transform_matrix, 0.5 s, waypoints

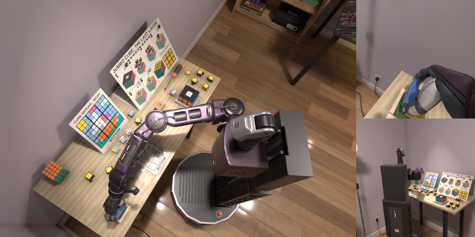R 508 238 91, -17 18 -97, 48 87 8, 53, tips 12 5 104, 20 71 105, 5 71 105, -8 35 47, -18 35 43. Base. Camera 338 287 1239, -5 -41 -91, -100 -5 8
matrix: -0.858 0.483 -0.174 0.508 0.453 0.872 0.185 0.238 0.241 0.079 -0.967 0.091; gripper: 0.053; thumb: 0.012 0.005 0.104; index: 0.020 0.071 0.105; middle: 0.005 0.071 0.105; ring: -0.008 0.035 0.047; little: -0.018 0.035 0.043
base: 0.000 0.000 0.000

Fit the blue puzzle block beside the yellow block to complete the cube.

matrix: -0.863 0.480 -0.154 0.507 0.442 0.868 0.228 0.235 0.243 0.129 -0.961 0.083; gripper: 0.038; thumb: 0.013 0.025 0.102; index: 0.019 0.060 0.104; middle: 0.005 0.062 0.103; ring: -0.008 0.034 0.047; little: -0.018 0.035 0.042
